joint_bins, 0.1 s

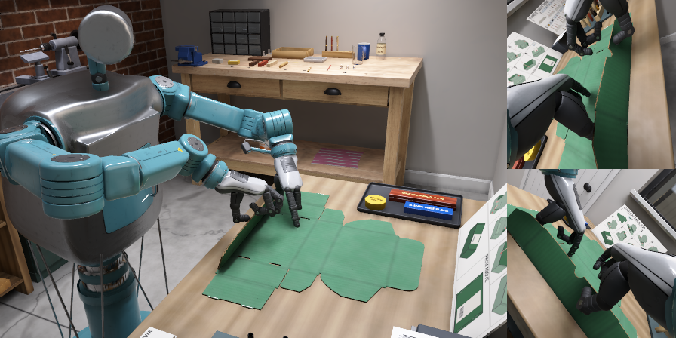R joints 110 29 -101 119 39 -68 85, 543 -26 52, 23 8 -97, 92 32 24, 27, tips 16 18 106, 16 76 108, 6 44 74. L joints 73 34 -55 103 62 -74 11, 561 94 15, 0 0 -100, -69 73 0, 63, tips 15 6 124, 15 -100 125, 6 -43 74. Torso joints 201. Base. Camera 922 -822 563, -40 82 -40, 90 43 -4

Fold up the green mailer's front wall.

127 127 128 123 130 132 125 69 128 128 128 128 128 128 128 128 128 128 128 128 128 128 128 128 127 128 128 128 129 128 129 128 128 128 128 128 128 128
